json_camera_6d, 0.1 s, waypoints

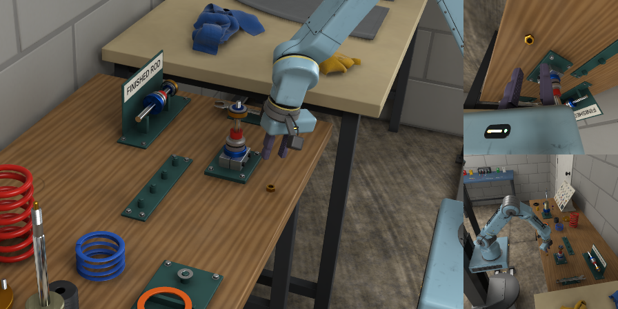R 72 -4 1521, -24 82 53, -86 8 -51, 30. Camera 860, 6 -86 -51
{"arm": {"position": [0.072, -0.004, 1.521], "rotation": [0.457, 0.570, -0.683, -0.858, 0.079, -0.507], "gripper": 0.030}}

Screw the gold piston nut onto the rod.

{"arm": {"position": [0.075, 0.025, 1.520], "rotation": [0.848, 0.330, -0.414, -0.524, 0.410, -0.747], "gripper": 0.030}}
